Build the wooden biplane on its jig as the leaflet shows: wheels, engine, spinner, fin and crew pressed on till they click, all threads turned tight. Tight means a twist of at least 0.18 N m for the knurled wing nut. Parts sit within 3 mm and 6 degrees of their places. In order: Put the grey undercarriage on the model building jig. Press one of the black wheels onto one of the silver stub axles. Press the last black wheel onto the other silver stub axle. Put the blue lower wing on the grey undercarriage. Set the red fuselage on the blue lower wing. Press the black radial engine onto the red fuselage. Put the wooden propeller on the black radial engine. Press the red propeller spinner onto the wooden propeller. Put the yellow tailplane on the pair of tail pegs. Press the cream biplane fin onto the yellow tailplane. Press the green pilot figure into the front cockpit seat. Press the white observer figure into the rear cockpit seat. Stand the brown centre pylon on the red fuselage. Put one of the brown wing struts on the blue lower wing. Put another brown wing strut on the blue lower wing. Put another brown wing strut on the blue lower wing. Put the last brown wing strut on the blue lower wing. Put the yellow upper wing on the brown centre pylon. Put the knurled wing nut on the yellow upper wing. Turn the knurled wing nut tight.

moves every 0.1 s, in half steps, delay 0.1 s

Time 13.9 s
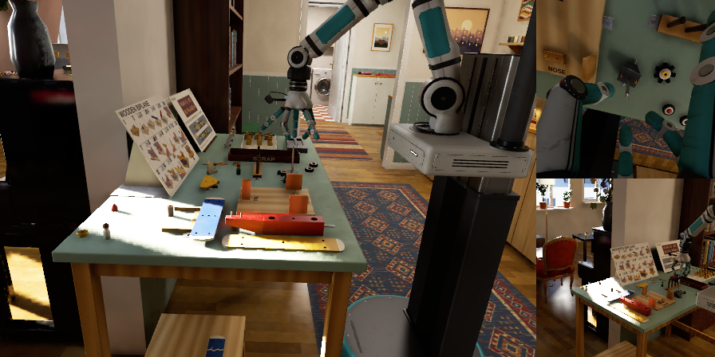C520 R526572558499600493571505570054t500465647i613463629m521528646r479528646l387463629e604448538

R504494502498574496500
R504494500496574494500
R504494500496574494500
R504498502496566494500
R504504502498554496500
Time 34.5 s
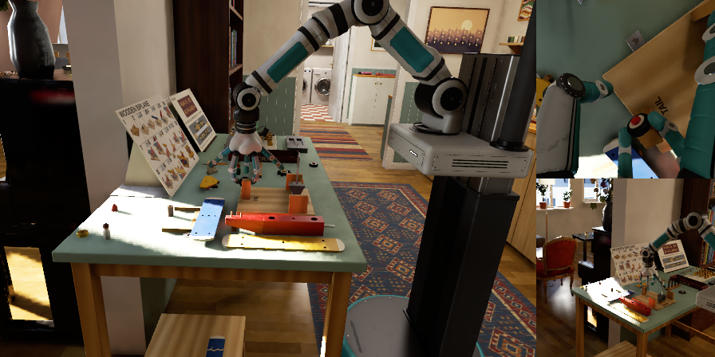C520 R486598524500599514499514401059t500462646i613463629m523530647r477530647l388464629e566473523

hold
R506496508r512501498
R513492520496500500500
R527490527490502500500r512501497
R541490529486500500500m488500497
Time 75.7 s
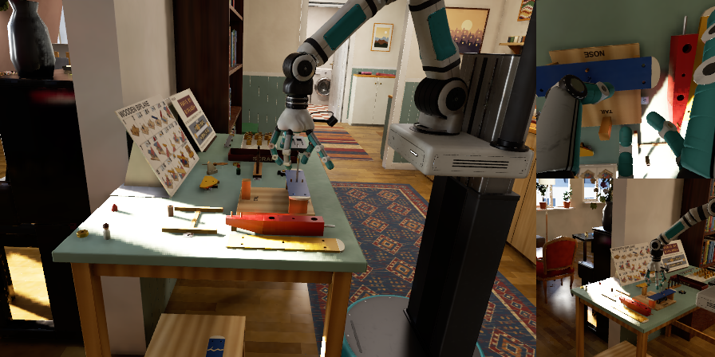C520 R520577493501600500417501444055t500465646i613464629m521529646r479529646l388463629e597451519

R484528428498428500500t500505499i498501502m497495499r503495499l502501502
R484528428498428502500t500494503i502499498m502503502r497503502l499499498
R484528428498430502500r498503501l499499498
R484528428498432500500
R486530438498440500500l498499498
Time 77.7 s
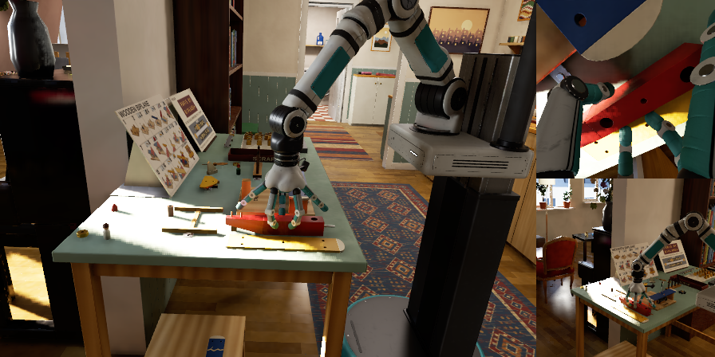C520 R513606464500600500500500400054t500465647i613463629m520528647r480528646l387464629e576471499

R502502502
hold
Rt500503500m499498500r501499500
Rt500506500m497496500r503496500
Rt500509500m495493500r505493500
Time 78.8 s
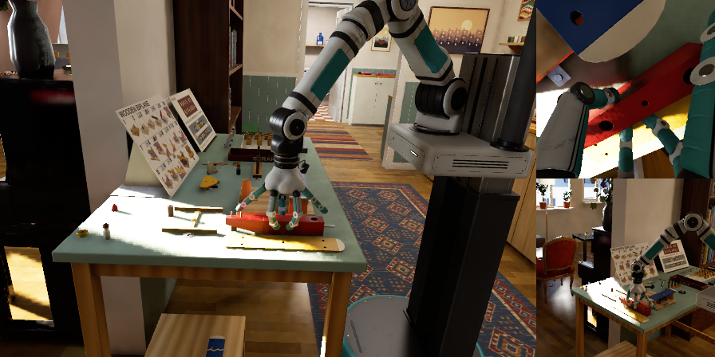C520 R513607464500600500500500400038t500474647i613463629m515522647r485522647l388464629e575471498

Rt500516492i494502505r507488494l506502505
Ri494502505l506502505
R502490502i494502505m494487494l506502504
R502482502i494502504r506488494l506502504
R502472502i494502504l506502504
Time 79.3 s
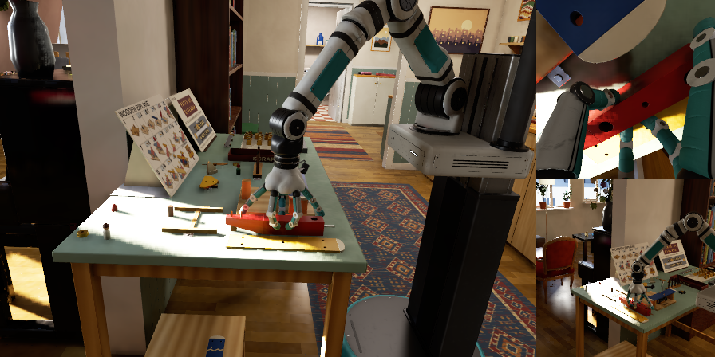C520 R513607464500600500500500400035t500475646i603467637m514522646r486522646l397467637e575471498

R502462502i494502504l507502504
R502462502i494502504r505488494l506502504
R502470502l506502503
R502482502m495487494l505502503
Ri499500500l505502503
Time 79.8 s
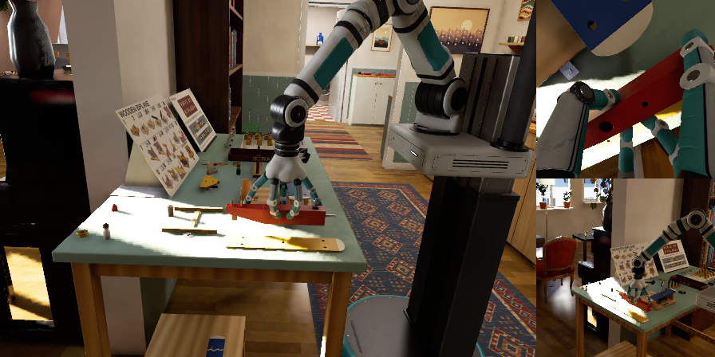C520 R513599464500600500500500400035t500475646i595469643m514522646r486521646l406470643e579467500

hold
hold
R502482508i498501501l501500500
R502462514
R505432526
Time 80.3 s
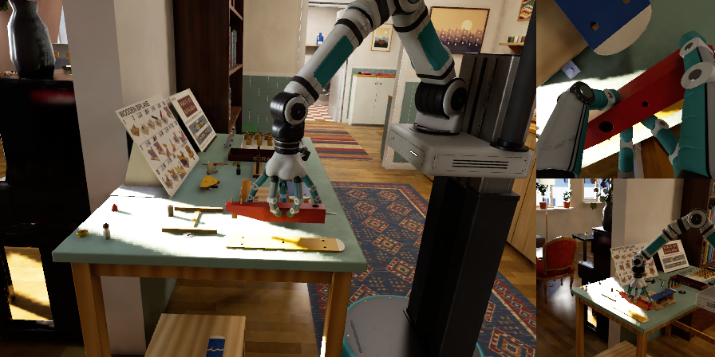C520 R513597464500600500500500400035t500475646i593470643m515521646r486521646l411471645e579466501

R507406536i498501501m495486494r504487494
R507390540
R507388544
R508396548
R508412556
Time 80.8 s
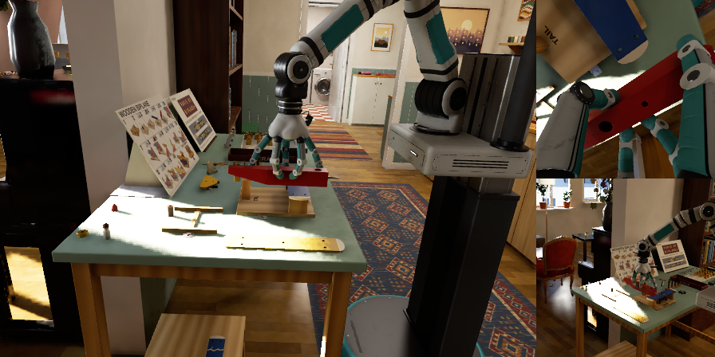C520 R514573473500600500500500400035t500475646i591471645m514521646r485521646l411471645e591455511

R510442572500502498500
R515468590
R515486606
R516496612i498500500m497486494
R515502596
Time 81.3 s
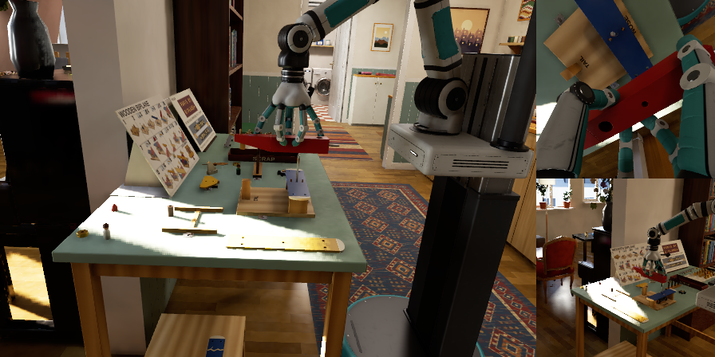C520 R516560494500600499500499400035t500475646i590471645m514521646r485521646l411471645e602449521

R512508572
R507518544
R505526522
R502518508
Rr503487495
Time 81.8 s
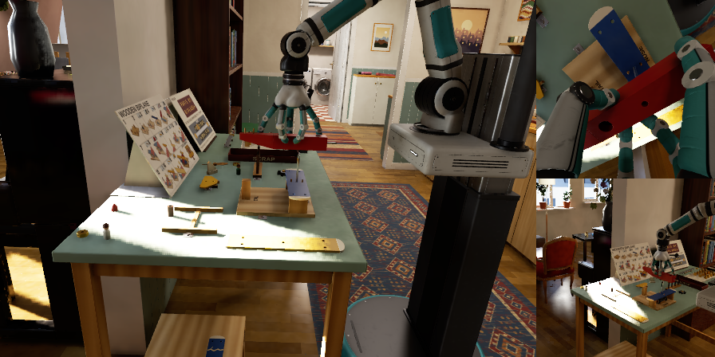C520 R518564511501600500500500400035t500475646i588471645m515521646r485521646l411471645e604448525

hold
hold
R502502502500500498500
R502506502
R502506502
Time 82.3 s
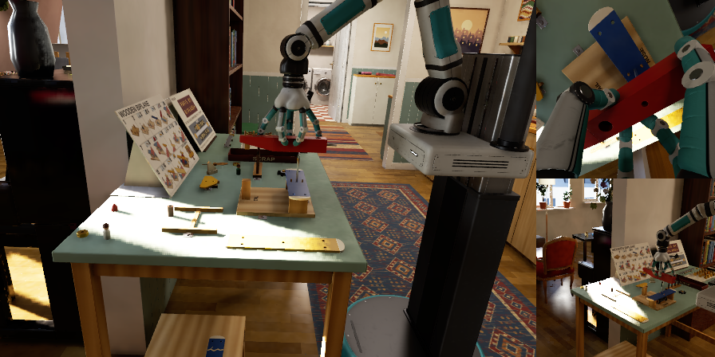C520 R518565511501600500500500400035t500474646i588471645m515521646r485521646l411471645e603448525

R504506502
R504506502
R502506502
hold
hold
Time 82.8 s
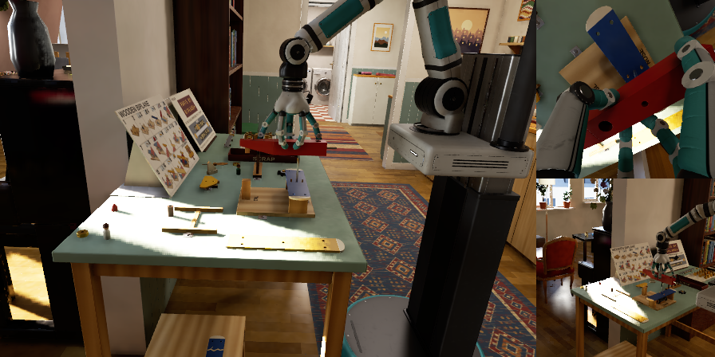C520 R519567511502600500500500400035t500474646i588471645m515521646r485521646l411471645e601449525

hold
R502502502
R502508502m498485494
R502508502
R502504502
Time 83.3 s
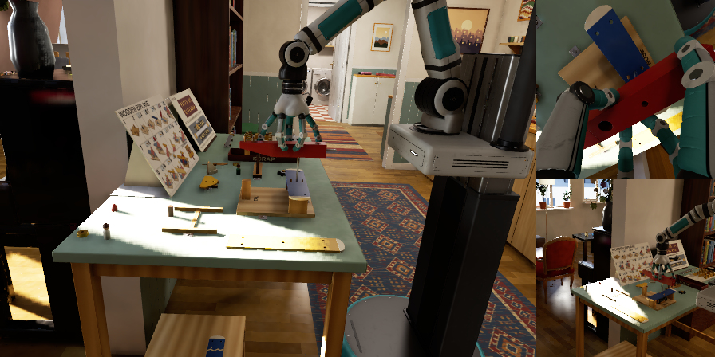C520 R518569511502600500500500400035t500474646i588471645m515521646r485521646l411471645e601449525

R504502504
R504500502
Rt500517492r502487495
R502498500
R502500500
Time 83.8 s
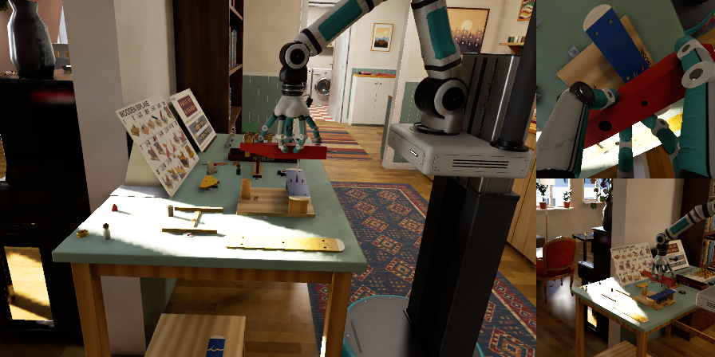C520 R519570511502600500500500400035t500474647i588471645m515520646r485520646l411471645e600449525

hold
R500498502
R500498504
hold
R502498504
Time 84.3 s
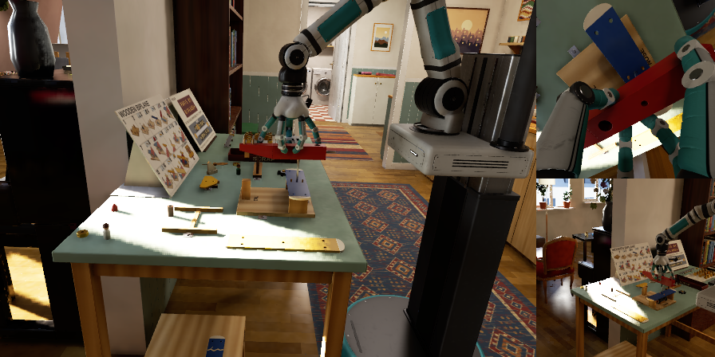C520 R518570511502600500500500400035t500474647i588471645m515520646r485520646l411471645e600449525

R504498504
hold
R504500502
R502500500
hold
hold
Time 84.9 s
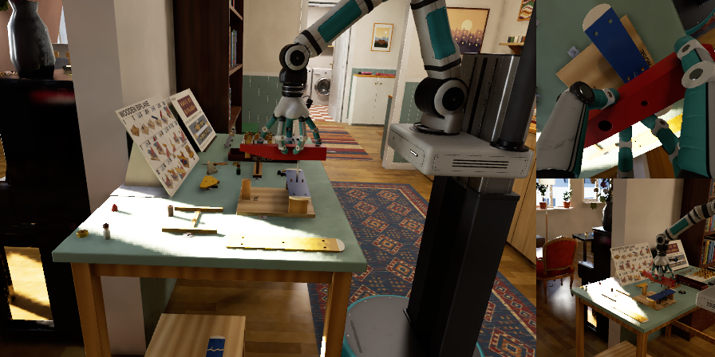C520 R519571511502600500500500400035t500474647i588471645m515520646r485520646l411471645e600449525

hold
R502514502
R502534502
R502554502
R502562502
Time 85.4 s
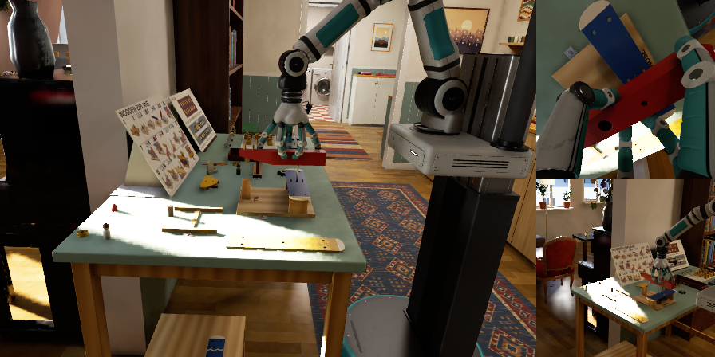C520 R518576511502600500500500400035t500474647i588471645m515520646r485520646l411471645e597450524

R502552502
R504536504
R504524504t500518491m499486494r501487495
R502516502
R502510502
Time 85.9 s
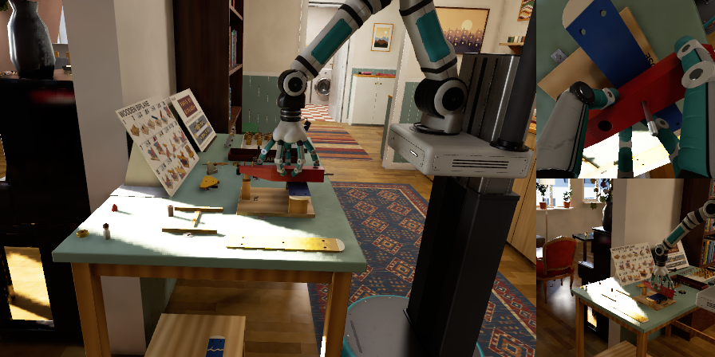C520 R519588511502600500500500400035t500474647i588471645m515520646r485520646l411471645e590454523

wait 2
Rt500514493m499489496r502491496
Rt500505498m500496499r500497499
Rt500499500m501500500r499500500
Rm501500500r499500500
Rt500499500m501500500r499500500
Rm501500500r499500500
Rt500497500i503499499m502502500r498502500l497499499
Rt500493500i510497495m505506500r495506500l490497495
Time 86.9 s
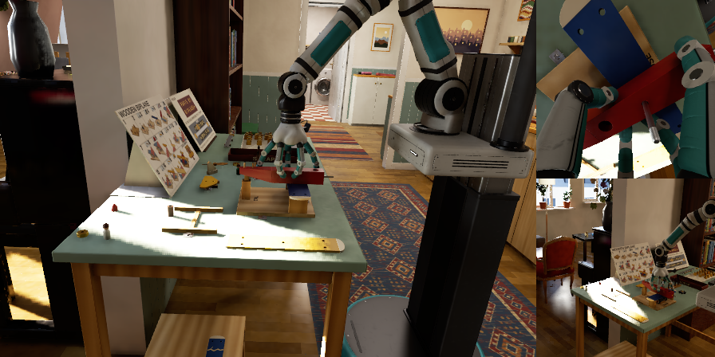C520 R519589511502600500500500400039t500472647i588471645m516522647r484522646l411471645e589455523

Ri513496493m506507500r494507500l487496492
Ri513496492m504504500r497505500l487496492
Ri512496492m501502500r499502500l488496491
Ri510497492l491497493
R502496502i508498494l492497494
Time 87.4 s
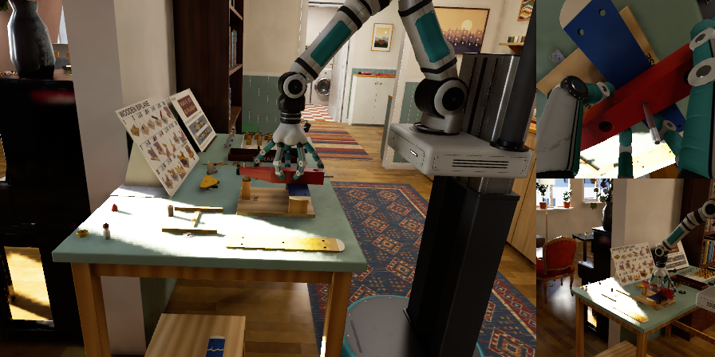C520 R519589511502600500500500400055t500465647i604466636m521528647r479529646l395466636e589455523

R502484502
R502464502i503499497
R502436502l499500499
R500416502
R500424502
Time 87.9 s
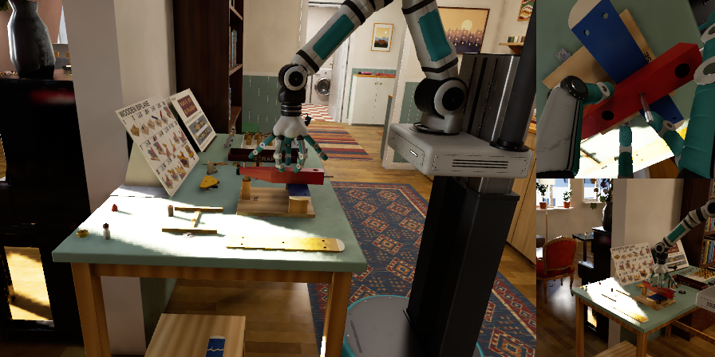C520 R518582511502600500500500400055t500465647i612464630m521529647r479529646l388463630e594452524

R500446502
R500472502
hold
hold
hold
